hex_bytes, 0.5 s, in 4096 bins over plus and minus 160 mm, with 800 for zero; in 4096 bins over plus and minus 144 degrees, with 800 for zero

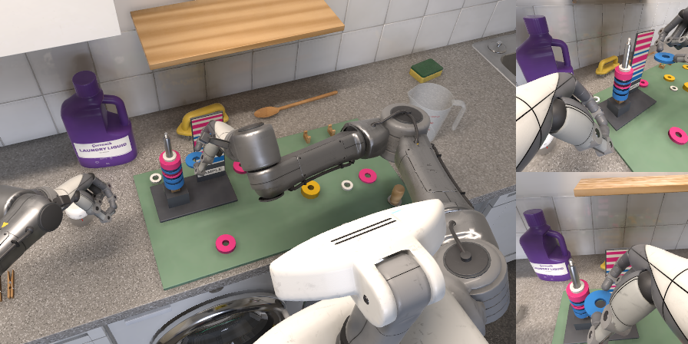R -117 817 714, -58 82 -1, 0 1 100, 23, tips 15 22 122, 17 74 124, 7 48 68, -11 46 61. L -292 871 607, 58 82 1, 1 0 -100, 0, tips 18 -43 122, 20 -56 124, 7 -47 73, -10 -44 65. Camera 1054, 2 77 64, 100 -3 0

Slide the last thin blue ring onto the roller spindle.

BB1A2382B7B37FB86CEC68008008008008008008008008008008008007FB8007FF800800800FE87FF7F17FF800800800800800800800800800
